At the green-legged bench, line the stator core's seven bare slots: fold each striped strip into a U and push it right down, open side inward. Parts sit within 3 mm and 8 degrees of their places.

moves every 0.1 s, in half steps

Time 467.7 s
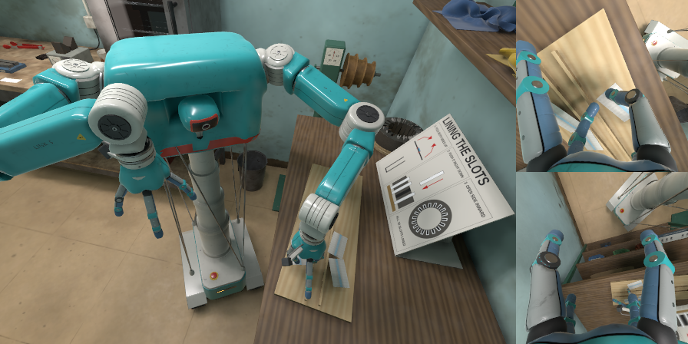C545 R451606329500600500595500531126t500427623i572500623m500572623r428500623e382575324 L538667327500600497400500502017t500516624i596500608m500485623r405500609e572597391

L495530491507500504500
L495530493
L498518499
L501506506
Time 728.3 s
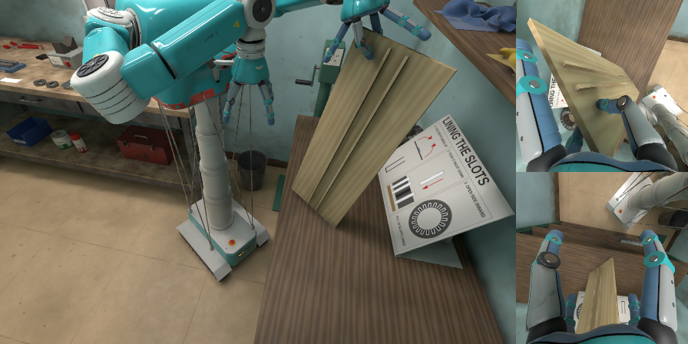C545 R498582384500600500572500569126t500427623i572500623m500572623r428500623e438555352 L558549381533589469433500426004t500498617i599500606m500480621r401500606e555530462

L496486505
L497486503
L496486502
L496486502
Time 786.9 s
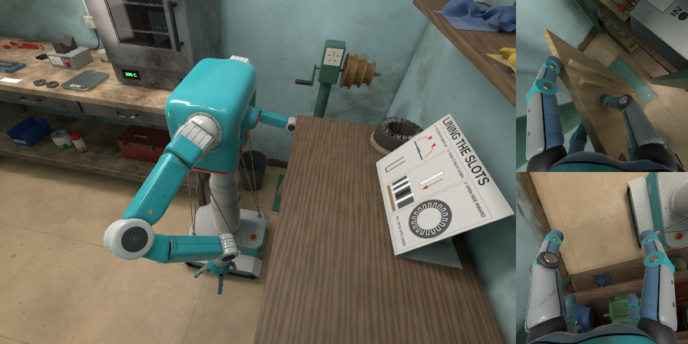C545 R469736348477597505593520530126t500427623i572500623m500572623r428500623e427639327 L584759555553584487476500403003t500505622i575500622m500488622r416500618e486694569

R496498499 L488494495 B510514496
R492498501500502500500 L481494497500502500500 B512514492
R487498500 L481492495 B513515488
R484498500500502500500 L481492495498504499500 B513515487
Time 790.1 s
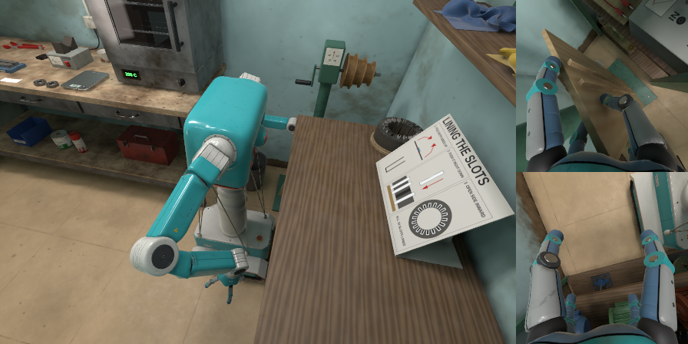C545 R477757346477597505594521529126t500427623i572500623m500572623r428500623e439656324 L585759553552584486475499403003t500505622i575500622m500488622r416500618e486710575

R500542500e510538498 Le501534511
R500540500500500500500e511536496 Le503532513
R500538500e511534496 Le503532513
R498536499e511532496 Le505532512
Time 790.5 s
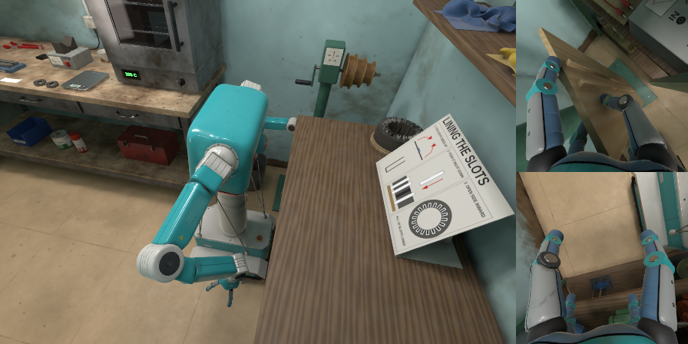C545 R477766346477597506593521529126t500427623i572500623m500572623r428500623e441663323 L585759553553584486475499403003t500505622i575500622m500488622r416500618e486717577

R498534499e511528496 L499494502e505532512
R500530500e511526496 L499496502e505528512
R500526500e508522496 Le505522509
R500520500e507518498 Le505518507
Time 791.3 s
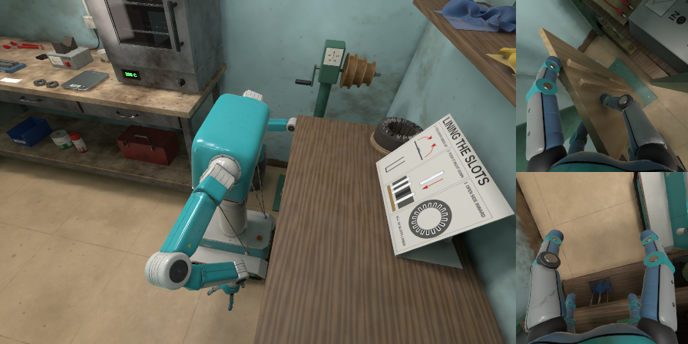C545 R477776346477597505593521529126t500427623i572500623m500572623r428500623e445671322 L585759553553584486475499403003t500505622i575500622m500488622r416500618e488726580

hold
hold
L497496500
hold
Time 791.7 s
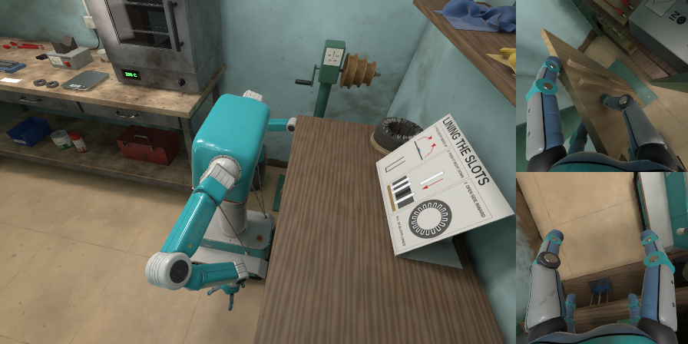C545 R477776346477597506593521529126t500427623i572500623m500572623r428500623e445671321 L585759553553584486475499403003t500505622i575500622m500488622r416500618e488726580

hold
L501494498
L506494499
L510494498
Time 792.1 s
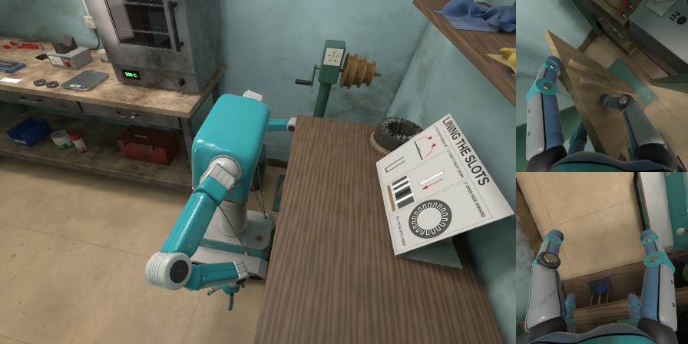C545 R477776346477597506593521529126t500427623i572500623m500572623r428500623e445671322 L586759553553584486475499403003t500505622i575500622m500488622r416500618e489727580

L513494497
L518494497
L521494497501498498500
L525494495
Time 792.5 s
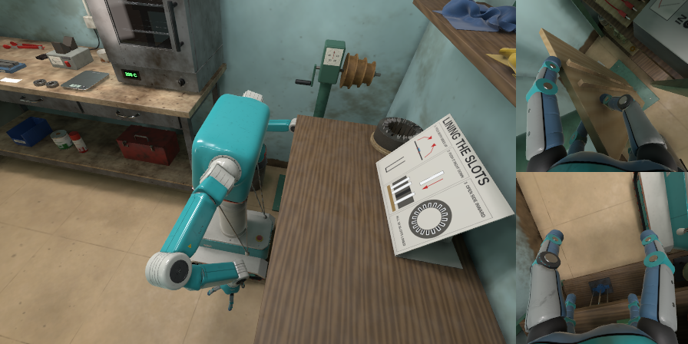C545 R477776346477597506593521529126t500427623i572500623m500572623r428500623e445671322 L590759552553584486475499403003t500505622i575500622m500488622r416500618e493727579

L528494495500500497500
L532494493500500497500
L536496491500500497500
L540494489500500497500
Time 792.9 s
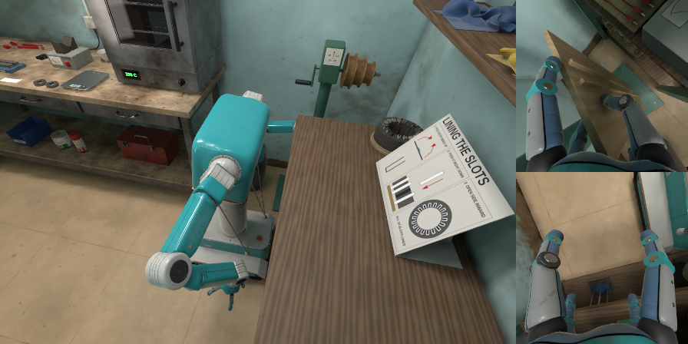C545 R477776346477597506593521529126t500427623i572500623m500572623r428500623e445671322 L597759551554583486475500403003t500505622i575500622m500488622r416500618e500729578

L543494492500498497500
L545494490500498497500
L545494490500500497500
L545494490501500496500
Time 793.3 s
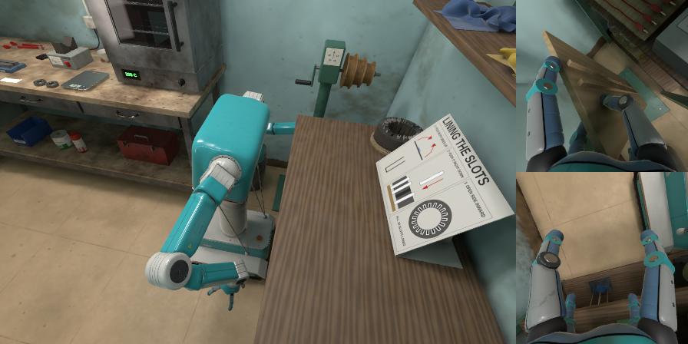C545 R477776346477597506593521529126t500427623i572500623m500572623r428500623e445671322 L607760549555582486476500403003t500505622i575500622m500488622r416500618e509730575

L543494492
L540494492500498497500e536494491
L538492492
L534492494500500497500
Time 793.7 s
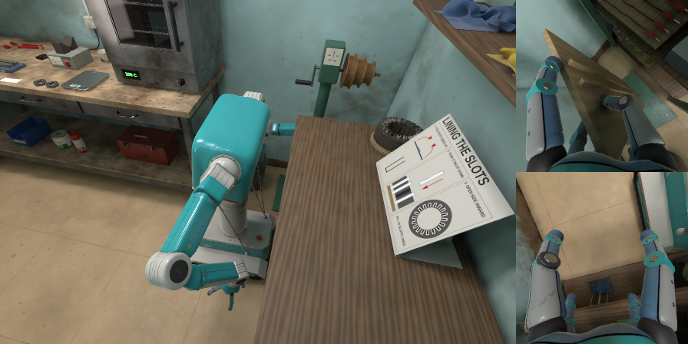C545 R477776346477597505593521529126t500427623i572500623m500572623r428500623e445671322 L616760547557581487477500403003t500505622i575500622m500488622r416500618e517729572

L529494493500500497500
L526494493500500497500
L522492495
L518492497500500497500
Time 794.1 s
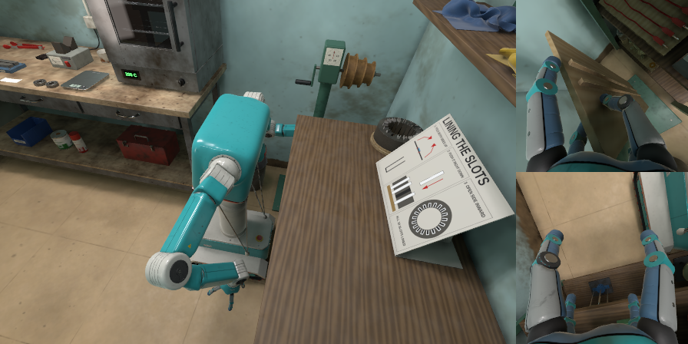C545 R477776346477597506593521529126t500427623i572500623m500572623r428500623e445671322 L622760545558581486477500403003t500505622i575500622m500488622r416500618e522729570

L514494496
L510494498
L507492498
hold
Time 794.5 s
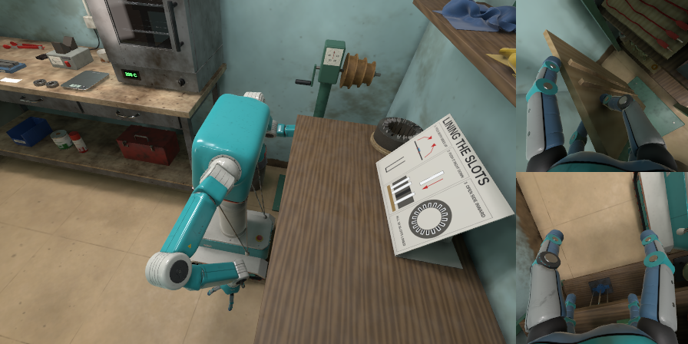C545 R477776346477597506593521529126t500427623i572500623m500572623r428500623e445671322 L625760545558580486477500403003t500505622i575500622m500488622r416500618e524728569

hold
hold
hold
hold
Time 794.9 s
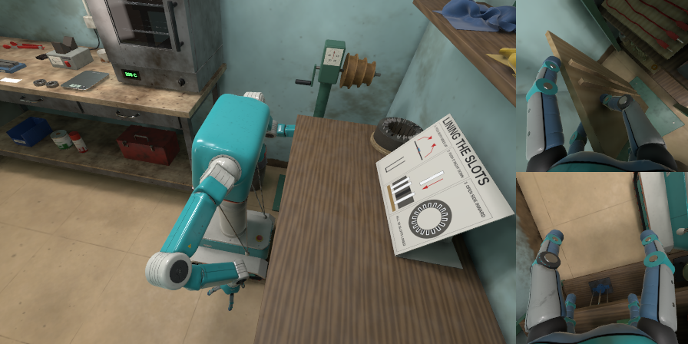C545 R477776346477597506593521529126t500427623i572500623m500572623r428500623e445671322 L625760545558580486477500403003t500505622i575500622m500488622r416500618e524728569

R498502499 L499492502
R498506499e507504498 Le502506504
R497512500e511506496 Le503512505
R499516502e511512496 L498492499e505516507
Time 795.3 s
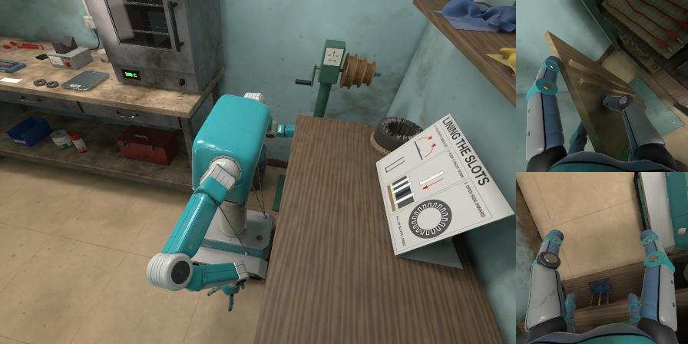C545 R477777346477597505593521529126t500427623i572500623m500572623r428500623e446672321 L625760545558580486477500403003t500505622i575500622m500488622r416500618e525730569

R500520500e508518496 L500488500e506518508
R498526499e510522498 Le506524508
R498530499e511526496 Le509528508
R497532500e511528496 Le511530509
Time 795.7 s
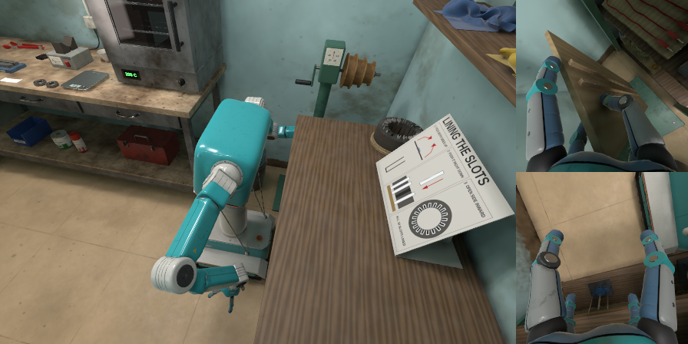C545 R477784346476597505593521529126t500427623i572500623m500572623r428500623e448677321 L625760545558580486477500403003t500505622i575500622m500488622r416500618e526735571

R499536502e513530497 Le512530510
R497538500e513534497 Le514530512
R498540499e513536497 Le514532512
R500540500500500500500e513538497 Le515532510
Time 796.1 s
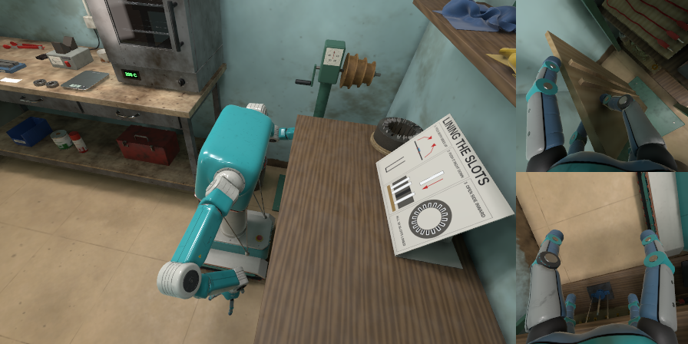C545 R476793346477597506593521529126t500427623i572500623m500572623r428500623e450684320 L625759545558580486477500403003t500505622i575500622m500488622r416500618e529741573

R500542500e513538497 Le515532510
R498542499e513538497 Le518530510
R498540499e513536497 L497492500501498498500e518530510
R500538500e515534497 Le518530510
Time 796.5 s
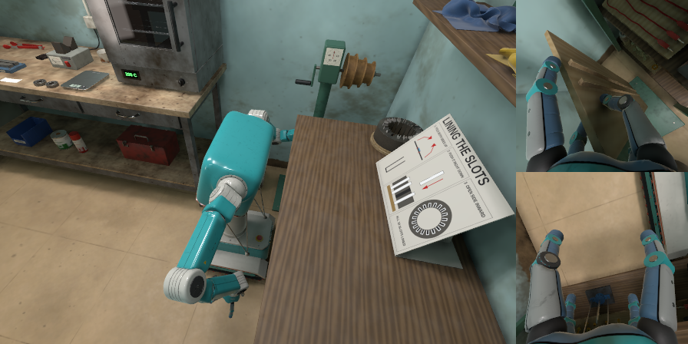C545 R476801346476597506593521529126t500427623i572500623m500572623r428500623e453692319 L625759545558580486477500403003t500505622i575500622m500488622r416500618e533748575

R500534500e517530496 L497494500e521530509
R500532500e519526495 Le521530509
R500528500e519524495 L499494502e520526507
R500524500e515520497 L499494502e518520507
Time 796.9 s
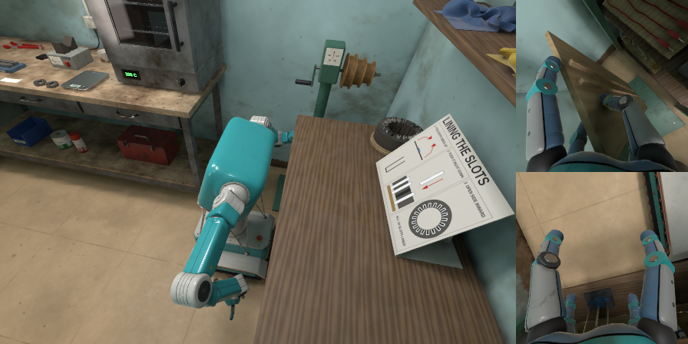C545 R476809346476597506593521529126t500427623i572500623m500572623r428500623e457697318 L625759545559580487478500403003t500505622i575500622m500488622r416500618e537754577

R500520500e510518498 Le513516506
R498516499e507514498 L497496500
R498510499e506512499
R500504500e501504498
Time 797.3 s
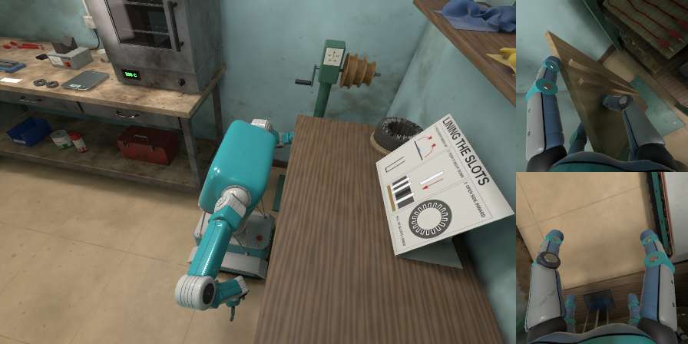C545 R477813346476597506593521529126t500427623i572500623m500572623r428500623e459700318 L625759545559580487478500403003t500505622i575500622m500488622r416500618e540757578

Re503504500
hold
hold
hold
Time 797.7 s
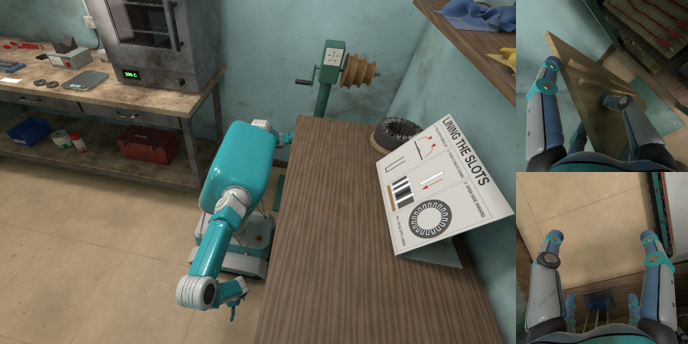C545 R477814346476597506593521529126t500427623i572500623m500572623r428500623e460700318 L625759545559580487478500403003t500505622i575500622m500488622r416500618e540757578

L501496498
L504496498
L508496499500500497500
L511496499500498497500
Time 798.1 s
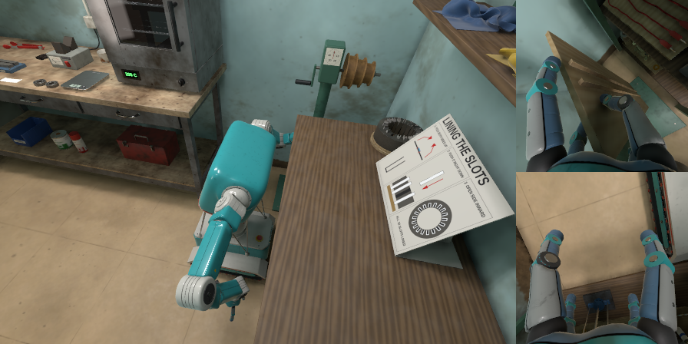C545 R477814346476597506593521529126t500427623i572500623m500572623r428500623e460700318 L627760545559580487478500403003t500505622i575500622m500488622r415500618e540757577

L515496497500498497500
L520496498498498496500
L523496498499496494500
L525498498499496494500
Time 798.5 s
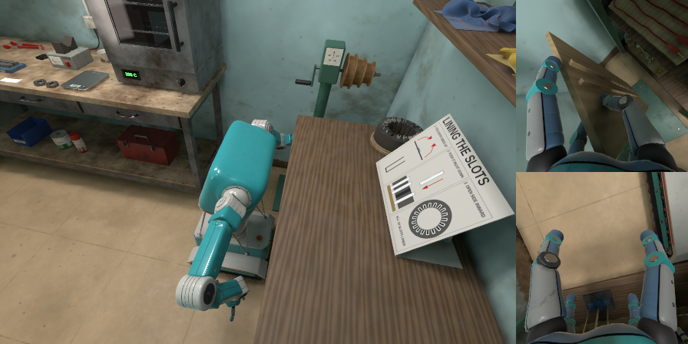C545 R477814346476597506593521529126t500427623i572500623m500572623r428500623e460700318 L631761544561578488480500402003t500505622i575500622m500488622r415500618e543757575

L531498497499496494500
L534500497498496493500
L537500497498494493500
L538500498499494492500
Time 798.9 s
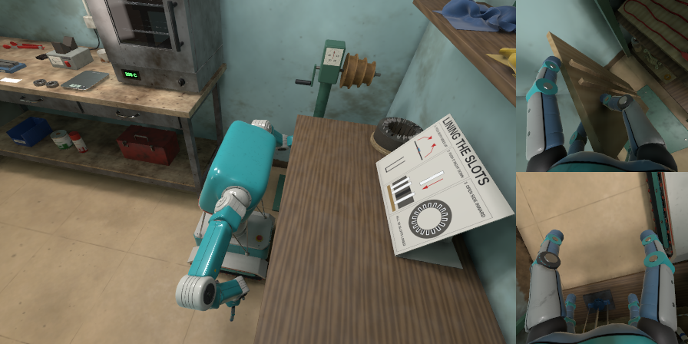C545 R477814346476597506593521529126t500427623i572500623m500572623r428500623e460700318 L639762544564576489483500401003t500505622i575500622m500488622r415500618e546758572

L540500499499494492500
L540500499499494492500
L540500499499494492500
L536500501501494493500
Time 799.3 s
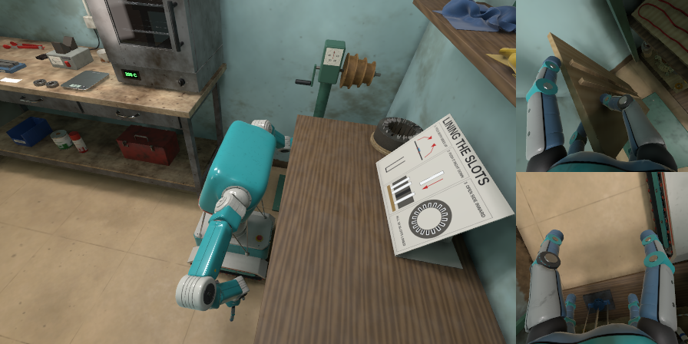C545 R477814346476597506593521529126t500427623i572500623m500572623r428500623e460700318 L648764544568573491488500401003t500505622i575500622m500488622r415500617e550758568

L530500501501494493500
L526498500501494493500
L523498501501496493500
L520496501501496493500
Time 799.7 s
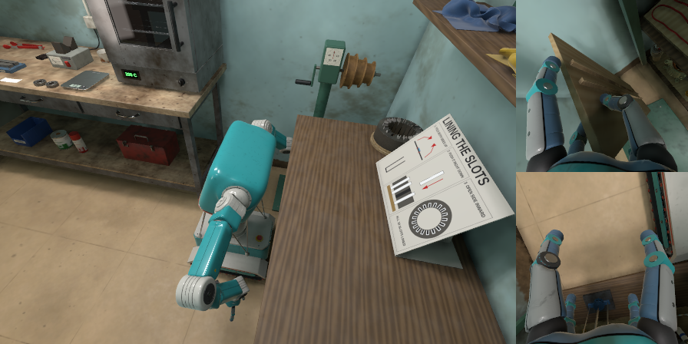C545 R477814346476597506593521529126t500427623i572500623m500572623r428500623e460700318 L655765544571570495492501400003t500505622i575500622m500488622r414500617e553757565

L517496501
L513496500501498496500
L509496502501498496500
L504494501501498496500
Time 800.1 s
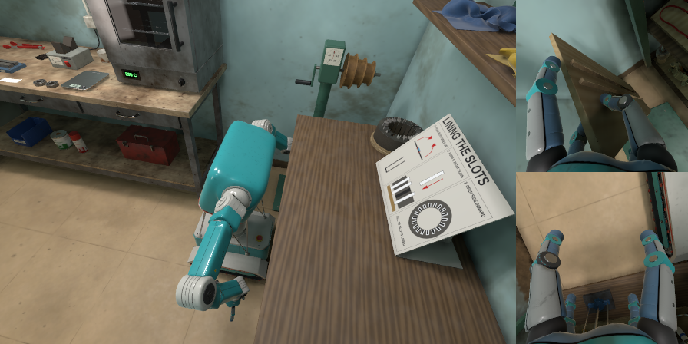C545 R477814346476597506593521529126t500427623i572500623m500572623r428500623e460700318 L658766544572569496493501400003t500505622i575500622m500488622r414500617e555757564

L502492501
hold
hold
hold
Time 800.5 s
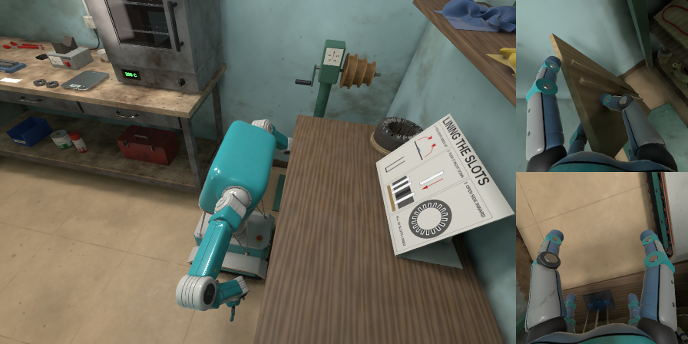C545 R477814346476597506593521529126t500427623i572500623m500572623r428500623e460700318 L659766544573569497494502400003t500505622i575500622m500488622r414500617e555757563

hold
hold
L497490500
hold
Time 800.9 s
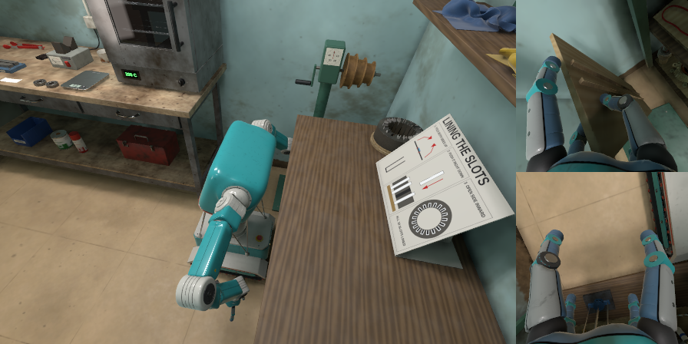C545 R477814346476597506593521529126t500427623i572500623m500572623r428500623e460700318 L659766544573569497494502400003t500505622i575500622m500488622r414500617e555757563

hold
hold
L499492502
L502492504
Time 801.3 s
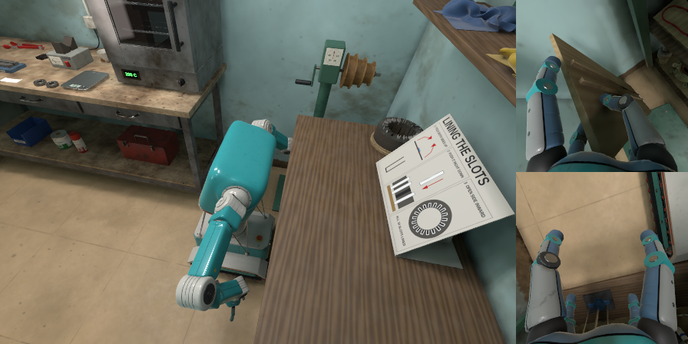C545 R477814346476597506593521529126t500427623i572500623m500572623r428500623e460700318 L659766545573569497494502400003t500505622i575500622m500488622r414500617e555757563

L505494507501500496500
L508494506
L509492508503498497500
L511490509503498497500
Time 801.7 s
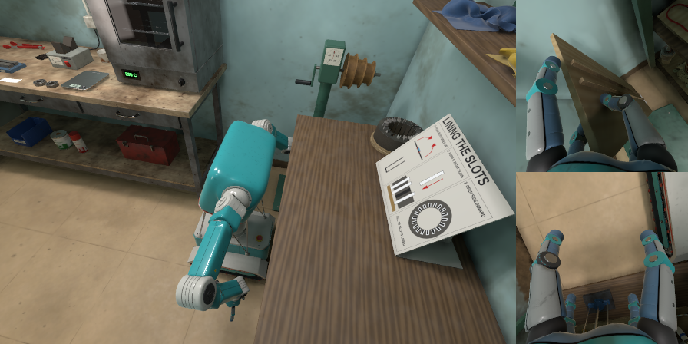C545 R477814346476597506593521529126t500427623i572500623m500572623r428500623e460700318 L661766546573568498495502400003t500505622i575500622m500488622r413500616e556756563

L513494513
L514494514503500497500
L518492515504498495500
L520492517505498494500
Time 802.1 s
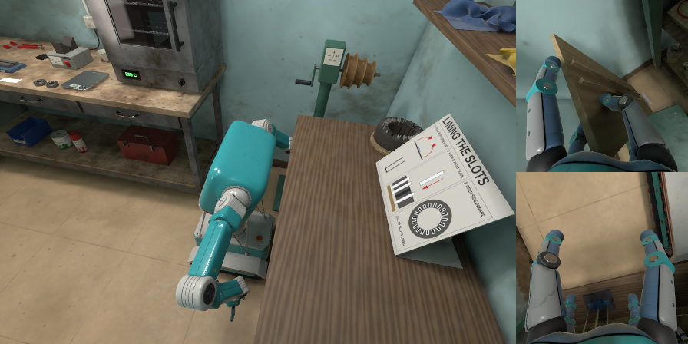C545 R477814346476597506593521529126t500427623i572500623m500572623r428500623e460700318 L664766549574567499496504400003t500505622i575500622m500488622r413500616e558755563

L522494518
L522492518504498495500
L518492515
L514492514
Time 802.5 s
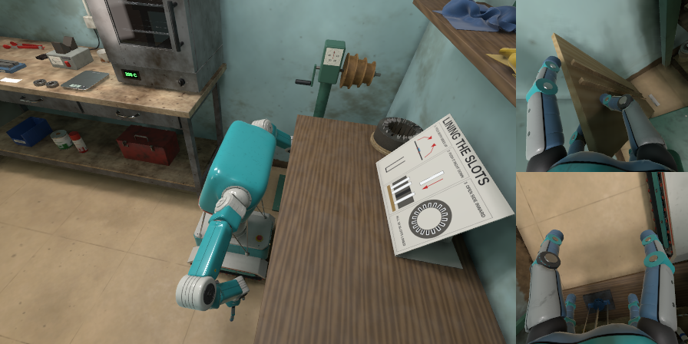C545 R477814346476597506593521529126t500427623i572500623m500572623r428500623e460700318 L669766553575566502497507400003t500505622i575500622m500488622r413500616e561752563

L513492513501500496500e509488505
L514492512504500495500e507488504
L511492509e507492501
L508494506
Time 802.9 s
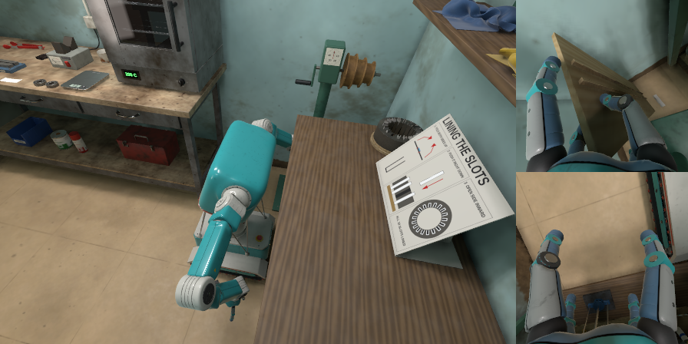C545 R477814346476597506593521529126t500427623i572500623m500572623r428500623e460701318 L672766555576565503497508400003t500505622i575500622m500488622r413500616e563750563

L505492507501498496500
hold
L500492500
hold
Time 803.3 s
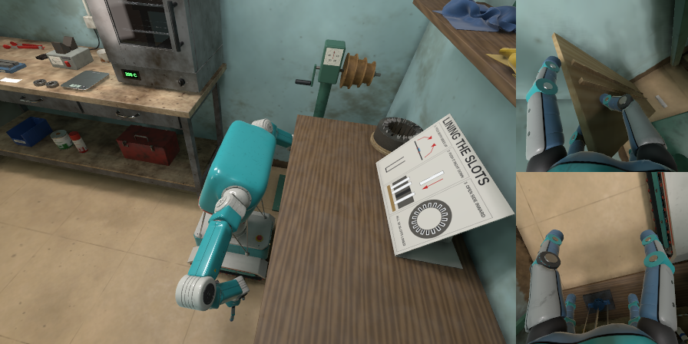C545 R477814346476597506593521529126t500427623i572500623m500572623r428500623e460701318 L674766556576565504498508400003t500505622i575500622m500488623r413500616e563750563

hold
hold
hold
L498492499
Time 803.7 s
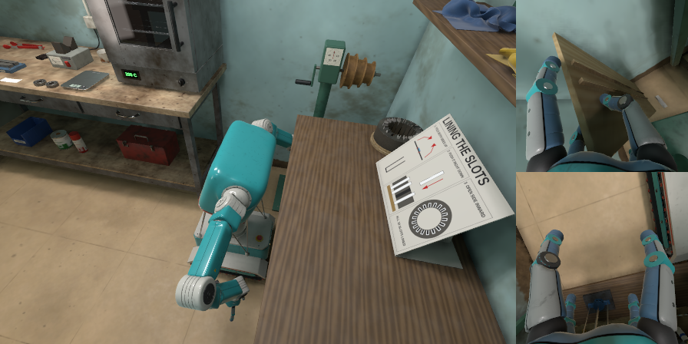C545 R477814346476597506593521529126t500427623i572500623m500572623r428500623e460701318 L674766556576565504498508400003t500505622i575500622m500488623r413500616e563750563

L501494496
L501494493
L501496493
L502496491
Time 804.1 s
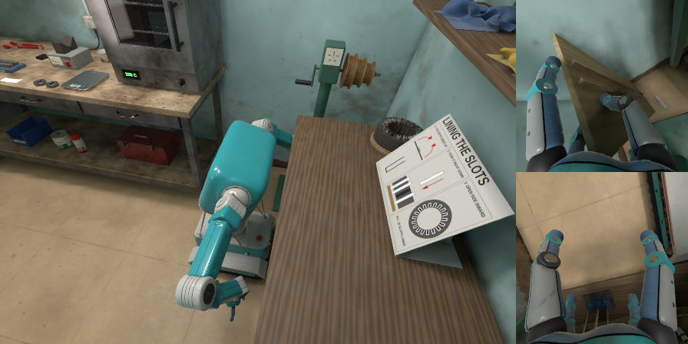C545 R477814346476597506593521529126t500427623i572500623m500572623r428500623e460701318 L674767555576565504498508400003t500505622i575500622m500488623r413500616e564750562

L502498488
L502498488
L503500487
L503502484
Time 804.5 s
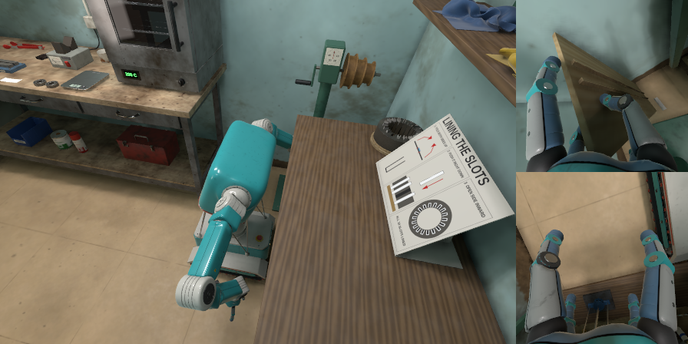C545 R477814346476597506593521529126t500427623i572500623m500572623r428500623e460701318 L675768552576565504498508400003t500505622i575500622m500488623r413500616e564750560

L503504484
L503506487
L500508490
L497510495
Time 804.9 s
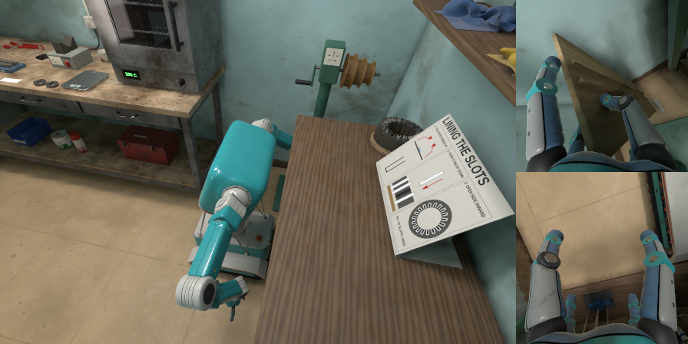C545 R477814346476597506593521529126t500427623i572500623m500572623r428500623e460701318 L676771549576565504498508400003t500505622i575500622m500488623r413500616e565751557

L497510497
L498508499
L498504499
L497504500
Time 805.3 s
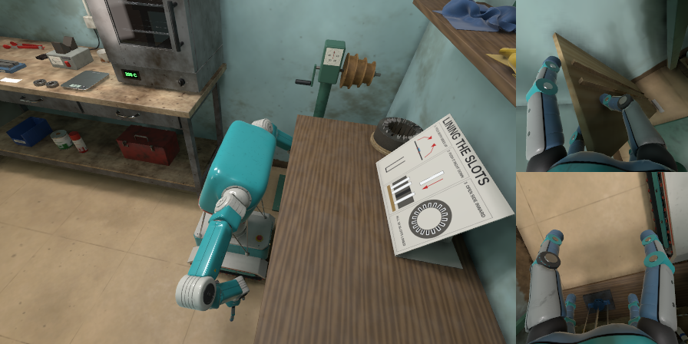C545 R477814346476597506593521529126t500427623i572500623m500572623r428500623e460701318 L676775549576565504498508400003t500505622i575500622m500488623r412500616e564752557

L497504500
L497500500
L498496499
L498496499
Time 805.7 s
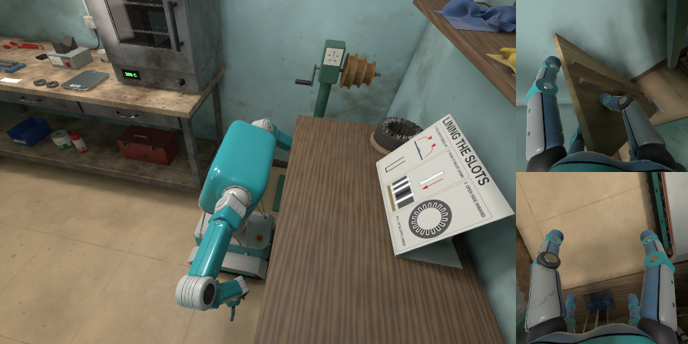C545 R477814346476597506593521529126t500427623i572500623m500572623r428500623e460701318 L676777549576565504498508400003t500505622i575500622m500488623r412500616e564752556

hold
hold
hold
hold
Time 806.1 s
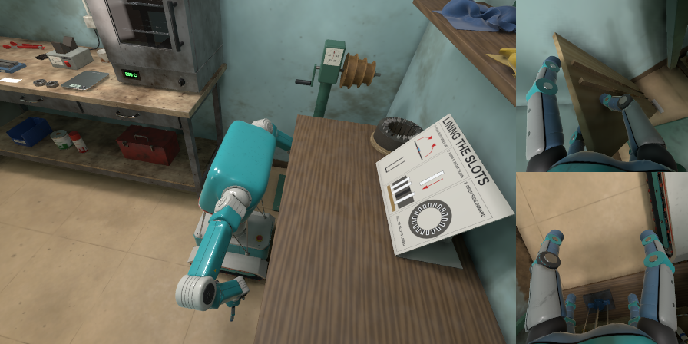C545 R477814346476597506593521529126t500427623i572500623m500572623r428500623e460701318 L676777549576565504498508400003t500505622i575500622m500488623r412500616e564752556

L497492500
L494492501
L493494499
L491496498501500496500
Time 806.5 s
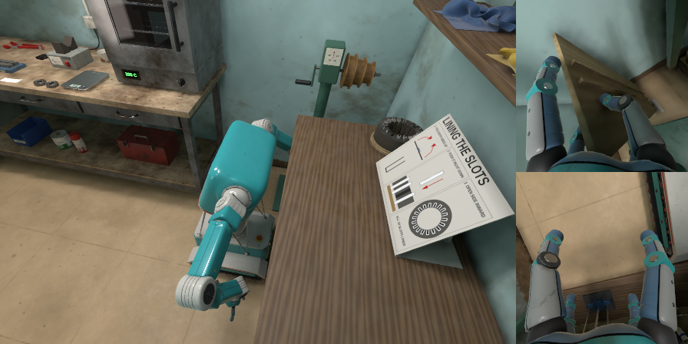C545 R477814346476597506593521529126t500427623i572500623m500572623r428500623e460701318 L675777549576565504498508400003t500505622i575500622m500488623r412500616e563753556

L491496498
L490496500
L488494498499502494500
L487496497
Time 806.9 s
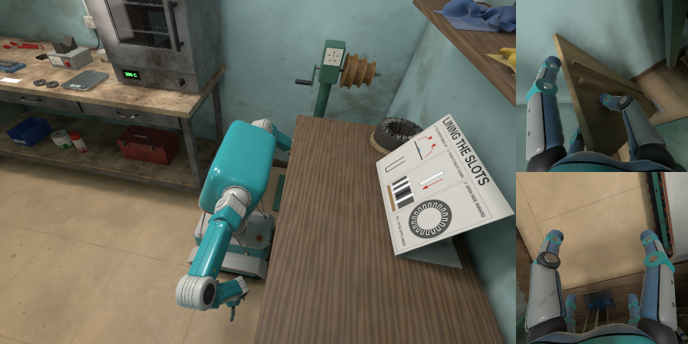C545 R477814346476597506593521529126t500427623i572500623m500572623r428500623e460701318 L674778549577564504497509400003t500505622i575500622m500488623r412500616e561755557

L485496496
L487496494
L485496493
L485494490
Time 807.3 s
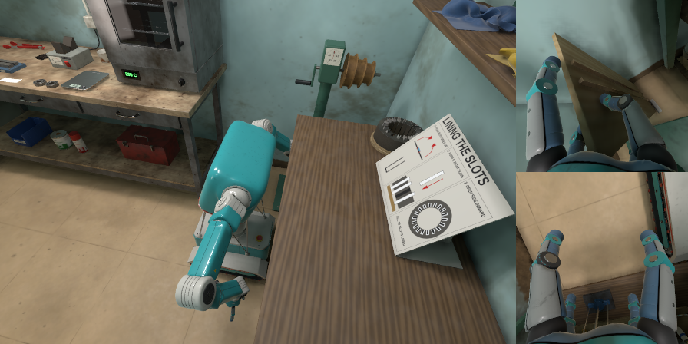C545 R477814346476597506593521529126t500427623i572500623m500572623r428500623e460700318 L671778547578563503497508400003t500505622i575500622m500488623r413500616e559756557

L484494492
L485496493500498497500
L484496494500496497500
L482496493
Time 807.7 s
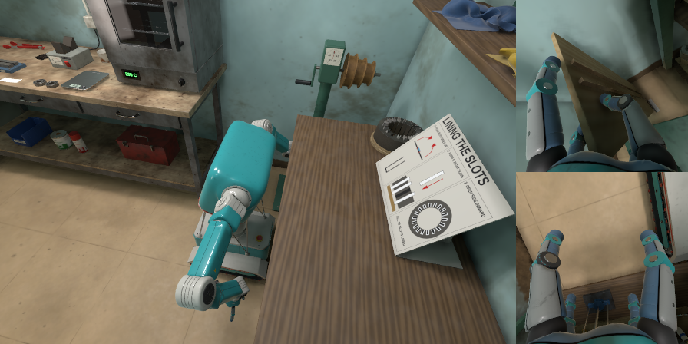C545 R477814346476597506593521529126t500427623i572500623m500572623r428500623e460701318 L668778546578562504499509400003t500505622i575500622m500488623r413500616e557759557

L483494496500496500500e492506504
L483496496500494500500e493506502
L484498497500492500500
L484498494498492499500
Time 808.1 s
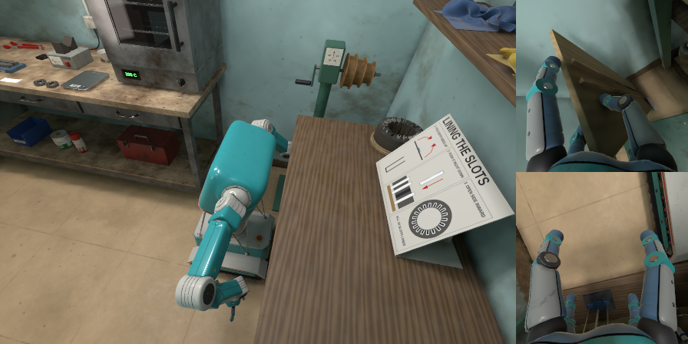C545 R477814346476597506593521529126t500427623i572500623m500572623r428500623e460701318 L665778545578563507502509400003t500505622i575500622m500488623r414500617e555760557

L483498496498494499500
L483498496500494500500
L484498497500494500500
L484498497500494500500
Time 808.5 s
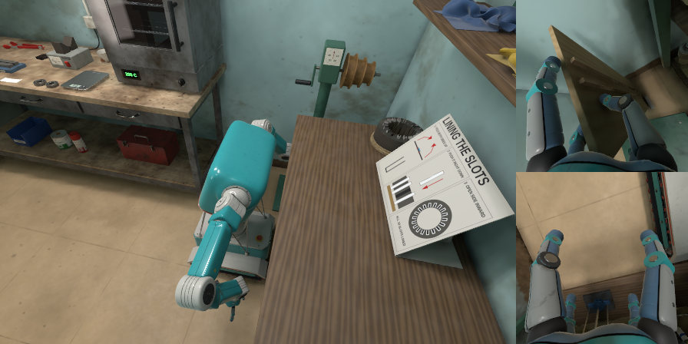C545 R477814346476597506593521529126t500427623i572500623m500572623r428500623e460701318 L662778544577562510506508401003t500504622i575500622m500488623r415500618e552762556

L486498498500494500500
L487498497498494499500
L488498498
L490498497500496500500
